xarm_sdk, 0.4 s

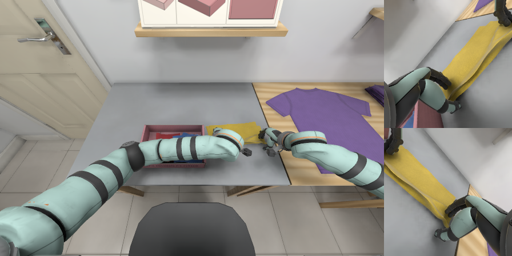R 428 -308 779, 0 0 -100, 100 0 0, 40, tips 13 13 105, 17 66 105, 4 66 105. L 429 -109 780, 0 0 -100, -100 0 0, 40, tips 13 -13 104, 18 -66 105, 3 -66 105. Base. Head 0 45. Camera 180 -2 1280, 54 0 -84, 0 -100 0
right.set_servo_cartesian([428.1, -308.2, 779.3, -179.9, -0.3, 90.3])
right.set_gripper_position(422)
right.move_thumb(12.9, 13.2, 104.5)
right.move_index(17.2, 65.9, 104.9)
right.move_middle(3.8, 65.7, 105.3)
left.set_servo_cartesian([428.6, -109.5, 780.0, -180.0, 0.1, -89.8])
left.set_gripper_position(420)
left.move_thumb(12.8, -13.3, 104.4)
left.move_index(17.6, -65.8, 105.4)
left.move_middle(3.4, -65.7, 105.3)
base.move(0.0, 0.0, 0.0)
head.move(0.1, 45.1)

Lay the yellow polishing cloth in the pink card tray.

right.set_servo_cartesian([419.1, -308.8, 788.0, -179.9, -0.2, 90.3])
right.set_gripper_position(420)
right.move_thumb(12.6, 12.7, 104.6)
right.move_middle(3.7, 65.6, 105.3)
left.set_servo_cartesian([420.3, -109.4, 787.3, -180.0, 0.1, -89.9])
left.set_gripper_position(418)
left.move_thumb(13.0, -12.6, 104.2)
left.move_index(17.7, -66.3, 105.4)
left.move_middle(3.7, -65.9, 105.1)
base.move(0.0, 0.1, 0.0)
